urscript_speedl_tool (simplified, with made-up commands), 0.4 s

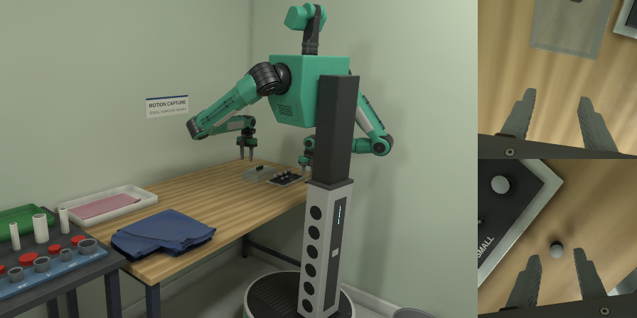R 411 658 1985, -1 99 10, 98 -1 18, 36. L 57 555 1960, 0 100 0, 81 0 -58, 47. Base. Camera 702, 1 27 96, 100 -3 0

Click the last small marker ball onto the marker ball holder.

right: speedl(in_tool([-0.004, 0.001, 0.051, 0.00, 0.00, 0.01]), a=5)
right: rq_move(183)
left: speedl(in_tool([0.000, 0.000, 0.000, 0.00, 0.00, 0.00]), a=5)
left: rq_move(147)
set_base([0.000, 0.000, 0.000])
